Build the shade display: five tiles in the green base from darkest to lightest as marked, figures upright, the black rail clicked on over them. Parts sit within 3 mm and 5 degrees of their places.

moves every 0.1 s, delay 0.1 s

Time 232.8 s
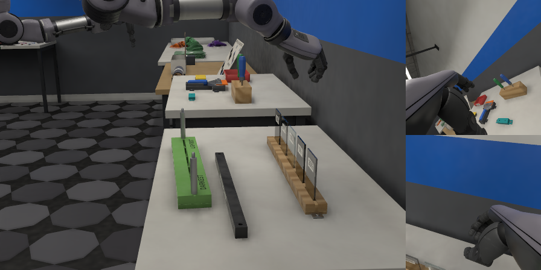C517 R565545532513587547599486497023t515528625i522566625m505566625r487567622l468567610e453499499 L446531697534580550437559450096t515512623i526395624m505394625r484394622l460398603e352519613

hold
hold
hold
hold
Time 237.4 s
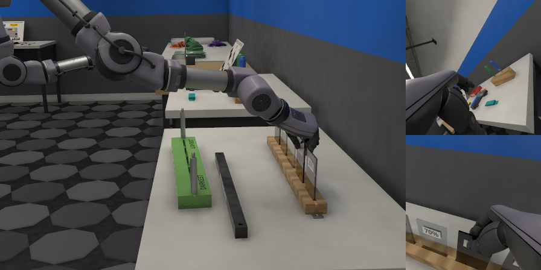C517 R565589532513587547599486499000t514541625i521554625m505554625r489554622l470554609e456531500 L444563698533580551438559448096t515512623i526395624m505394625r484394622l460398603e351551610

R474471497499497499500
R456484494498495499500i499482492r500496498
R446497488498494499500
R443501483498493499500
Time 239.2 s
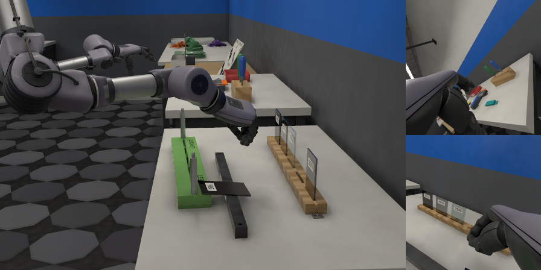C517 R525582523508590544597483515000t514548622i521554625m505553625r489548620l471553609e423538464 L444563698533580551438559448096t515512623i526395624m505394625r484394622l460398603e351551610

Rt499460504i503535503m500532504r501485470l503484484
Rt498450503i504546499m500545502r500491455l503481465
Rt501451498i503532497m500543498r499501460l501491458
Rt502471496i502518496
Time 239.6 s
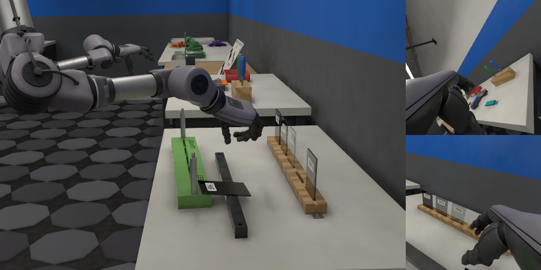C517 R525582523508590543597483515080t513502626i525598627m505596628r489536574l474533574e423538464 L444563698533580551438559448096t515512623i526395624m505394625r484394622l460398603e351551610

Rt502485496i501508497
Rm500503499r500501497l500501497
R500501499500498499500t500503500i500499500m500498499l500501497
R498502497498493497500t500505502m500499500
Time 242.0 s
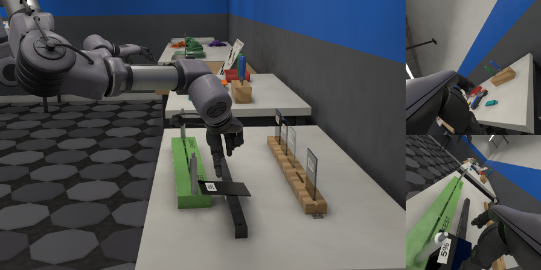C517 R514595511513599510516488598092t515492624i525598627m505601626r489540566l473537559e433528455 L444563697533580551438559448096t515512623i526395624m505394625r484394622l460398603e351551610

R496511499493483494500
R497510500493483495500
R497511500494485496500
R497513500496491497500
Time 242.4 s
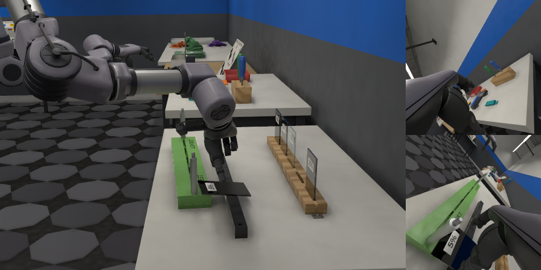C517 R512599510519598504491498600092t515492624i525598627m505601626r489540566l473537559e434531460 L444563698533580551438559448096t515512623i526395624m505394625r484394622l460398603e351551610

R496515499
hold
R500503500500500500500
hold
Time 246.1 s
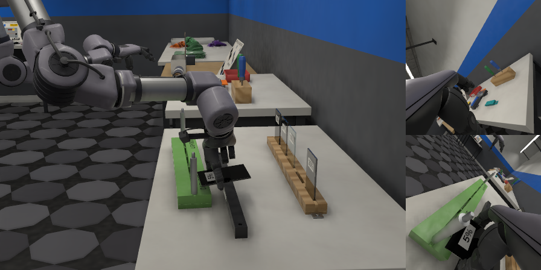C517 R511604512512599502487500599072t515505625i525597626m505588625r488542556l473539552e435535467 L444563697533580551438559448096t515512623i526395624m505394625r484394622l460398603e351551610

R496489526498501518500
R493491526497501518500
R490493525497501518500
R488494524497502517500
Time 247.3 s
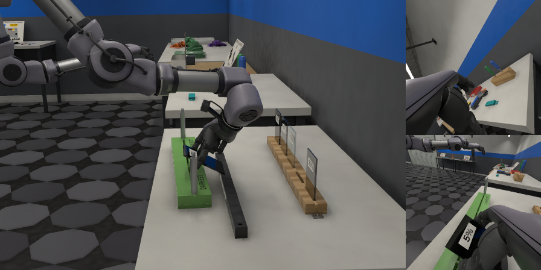C517 R499602536452588494492502600069t515507624i525595626m505586625r488543555l472540551e452534501 L444563698533580551438559448096t515512623i526395624m505394625r484394622l460398603e351551610

Rt500502500i501501500r500500502l500500501
Rt500501500m499500500r500499503l500499502
Rt500500501i500501500r500499504l500499503
Rm500501500r500499504l500499504 L500502500
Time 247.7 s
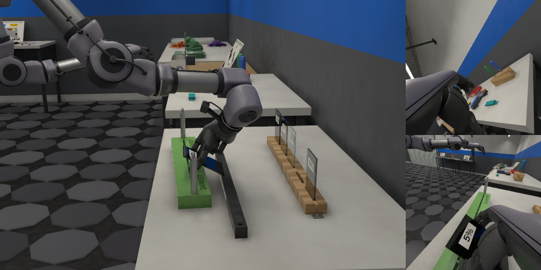C517 R499602536452588494492502600071t515506624i525597625m505587625r488542558l472539552e452534501 L444563698533580551438559448096t515512623i526395624m505394625r484394622l460398603e351551610

R501499500m500499500r500499504e499507496 L500506500e500506500
Rt501505500i500497501m500497500e497514493 L500511500e500512500
Rt501509500i500495501m500494500r500500499l500500499e496519490 L500515500e500517500
Rt501513499i499493501m500492499r500500497l500500498e496519490 L500516500e500518500
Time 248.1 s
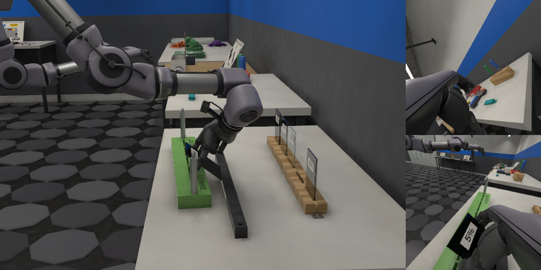C517 R499602536453588494491502600071t515506625i525597626m505587625r489541562l473539556e452537500 L444566698533580551438559448096t515512623i526395624m505394625r484394622l460398603e351553610

Re497520490 L500518500e500519500
Rt501512499i500494500r500501497l500501498e498520490 L500520500e500520500
Rt500509500i500496500m500498500l500501498e499520490 L500520500e500520500
R500500499t500506500i500498500m500499500r500501498e499518491 L500518500e500519500
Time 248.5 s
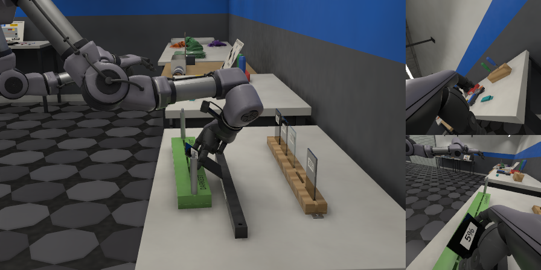C517 R499602536453588494492502600067t515507624i525594626m505584625r488542558l472539553e450545496 L444574698533580551438559448096t515512623i526395624m505394625r484394622l460398603e351561610

Rt500504500i500500501m500500501e500515493 L500515500e500516500
R500500500t501503500i500501500m500500501r500500501l500500501e500511495 L500511500e500512500
Rt501502500r500499503l500499502e500507497 L500508500e500508500
R500501500t501501500m500500499r500499504l500499503
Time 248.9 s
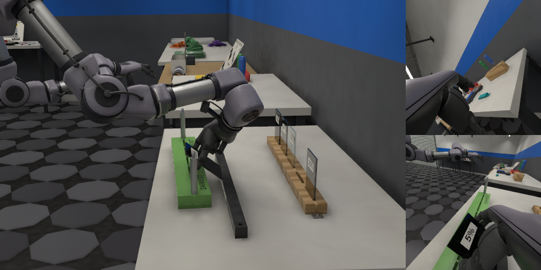C517 R499602536453588494491502600070t515506624i525596625m505586626r488542558l472540553e450552493 L444580698533580551438559448096t515512623i526395624m505394625r484394622l460398603e351568610

Rt500501500i500500501l500499503
Rr500499503
Rl500499502
Rt500503500i500498500m500499500r500500502
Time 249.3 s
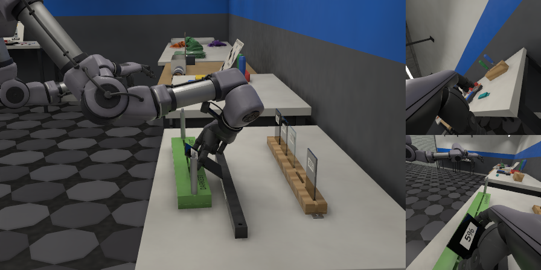C517 R499602535452588494492502600072t515505624i525598626m505586625r489541562l473538556e450552492 L444580698533580551438559448096t515512623i526395624m505394625r484394622l460398603e351569610

R499500500500500501500t500506500i500495500m500497500r500501500
R497501502500499503500t500507500m500496500r500501498l500501498
R496503504499498506500r500500497l500500498
R498504505498498508500t500505500i500498500m500499500r500500497l500500498
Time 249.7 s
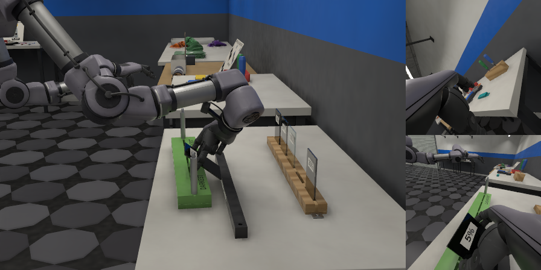C517 R498602536450586494491502600069t515506624i525595626m505585625r488541561l473538556e450552493 L444581697533580551438559448096t515512623i526395624m505394625r484394622l460398603e351569610

R501503506498498509500t500504500i500499500r500500499l500500499
R503502506498498508500t501503500i501500500r500500501l500501500
R503502505498498507500m500500501r500500502l500500501
R503505503t501502500r500499502l500500502
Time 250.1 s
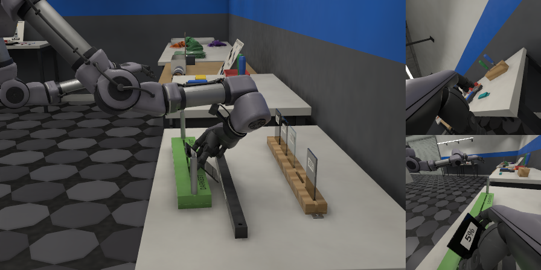C517 R498603538440579490488503599070t515506624i525596625m505585625r488541560l473539555e455549501 L444581698533580551438559448096t515512623i526395624m505394625r484394622l460398603e351569610

R504508502r500499502
R503508501r500500502l500500502
R502505501t500502500r500500502
R501503500500500500500
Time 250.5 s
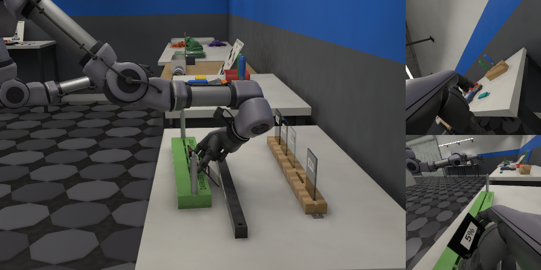C517 R499606539438578489487503599070t515506624i525596625m505586626r489540563l473538557e459546507 L444581698533580551438559448096t515512623i526395624m505394625r484394622l460398603e351569610

R501502499r500500501l500500501
Rt500501500r500500501
hold
Ri500500501
R500500499t500501500i500500501
Rt500500501i500500499m500501500r500500499
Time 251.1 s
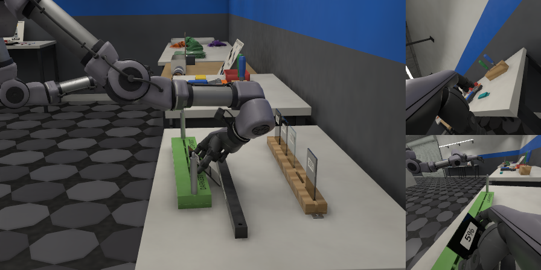C517 R499606539438578490486502599071t515505624i525596625m505586625r489540565l473538558e460545508 L444581698533580551438559448096t515512623i526395624m505394625r484394622l460398603e351569610

Rt500499500i500500499
R501500500m500501500
Rt500499499i500502500m500502500
R500499501t500497500i500504500m500504500
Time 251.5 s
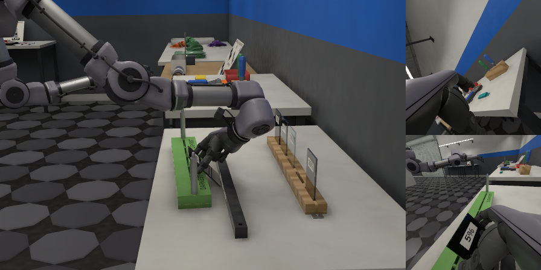C517 R499606539438578489487503599073t515504624i525597625m505587625r489540564l473538558e460545507 L444581698533580551438559448096t515512623i526395624m505394625r484394622l460398603e351569610

Rt500492500i500505501m500511500r500500501
R500500501t500490501i501507500m500513500r500500502l500500501
R500500502t500490500m500513500
Rt500491498m500511499l500499501
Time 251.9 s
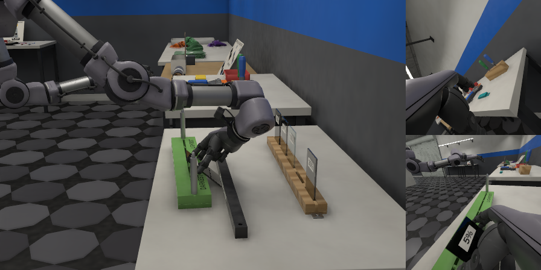C517 R499606539438578489487503599089t515496624i526604625m505596626r489540565l473538558e460545507 L444581698533580551438559448096t515512623i526395624m505394625r484394622l460398603e351569610

Rt500495499m500507500
R500500501m500503500
hold
R500499501500500499500m500499500
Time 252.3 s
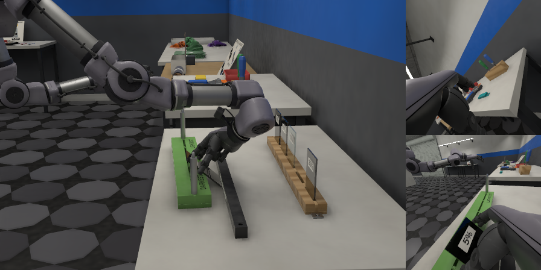C517 R499606540438578489487503599096t515488623i526604625m505607625r489540566l473537559e460545508 L444581698533580551438559448096t515512623i526395624m505394625r484394622l460398603e351569610

R499496500501501495500
R498492499502501490500
R496489498502502487500
R495487499502502485500
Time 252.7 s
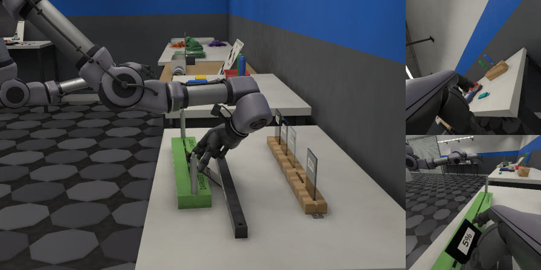C517 R499604540444582490488503599096t515488623i526604625m505607625r489540566l473537559e455549503 L444581698533580551438559448096t515512623i526395624m505394625r484394622l460398603e351569610

R495486499503502484500
R495486500503502485500
R496487500503502485500
R496487500503502485500
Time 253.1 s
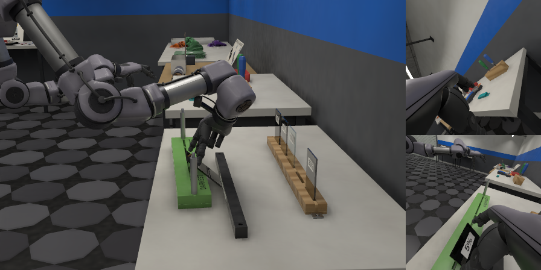C517 R498599539464593494491503600096t515488623i526604625m505606625r489540566l473537559e445555490 L444581698533580550438559448096t515512623i526395624m505394625r484394622l460398603e351569610

R496488499503502486500
R496489499502502487500
R498494500501501492500
R499498501
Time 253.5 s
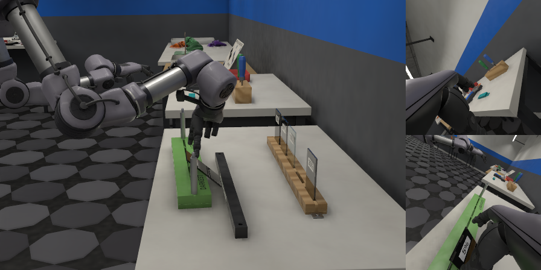C517 R497594539484599498494501600096t515488623i526604625m505606625r489540566l473537559e438557480 L444581698533580550438559448096t515512623i526395624m505394625r484394622l460398603e351569610

hold
hold
R500500499
hold
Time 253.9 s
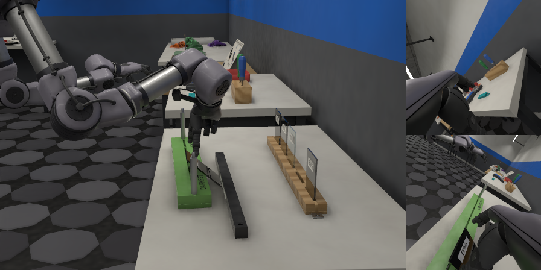C517 R497593540486599498495501600096t515488623i526604625m505606625r489540566l473537559e437557480 L444581698533580551438559448096t515512623i526395624m505394625r484394622l460398603e351569610

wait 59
Rr500500501
Rr500498510l500499503
Rr500505533l501498521
Rr498536553l497519544
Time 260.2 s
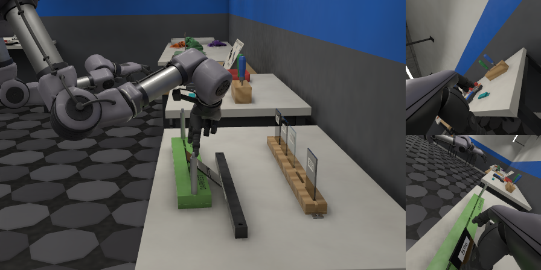C517 R497593540486599498495501600096t515488623i526604625m505606625r489540568l473537560e437557479 L444581698533580551438559448096t515512623i526395624m505394625r484394622l460398603e351569610

Rr495563544l489554543
Rr495560521l488560523
Rr497529502
Rr499512498l496517495
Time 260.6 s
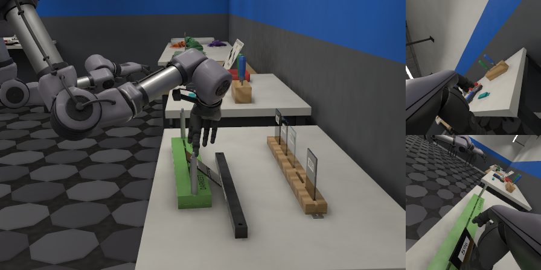C517 R497593540486599498495501600096t515488623i526604625m505606625r485600623l463589608e437557479 L444581698533580551438559448096t515512623i526395624m505394625r484394622l460398603e351569610

Rl499507497
hold
R500500500501501500500t500507502i500498501m500498500r500497500l502490504
R500499500503507500500t500510502i499495501m500494500r501493500
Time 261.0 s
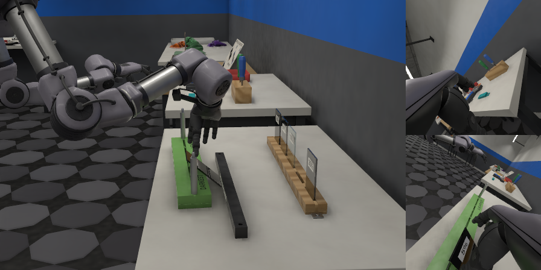C517 R497593540486599498495501600096t515488623i526604625m505606625r484606622l461599604e437557479 L444581698533580551438559448096t515512623i526395624m505394625r484394622l460398603e351569610

R499498499505514500500t500513501i499491500m500491500r501490500l502490504
R499499499507517501500t500512500i499490500m500490500r501490500
R499500499507517501500t500509499i499491499m500489500r501489500
R499500499507518500500t500502500i500497500m500490500r500495500
